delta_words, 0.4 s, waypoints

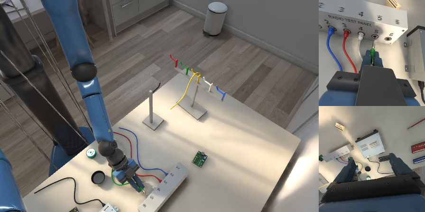R -204 593 15, 8 100 -2, -83 6 -56, 94. L -65 906 234, 55 67 -50, -68 0 -73, 12. Base. Camera 1733, 2 81 59, 100 -2 0

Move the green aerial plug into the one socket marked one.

R right 0 L right 12 up 50 away 15 close 12 B500500500
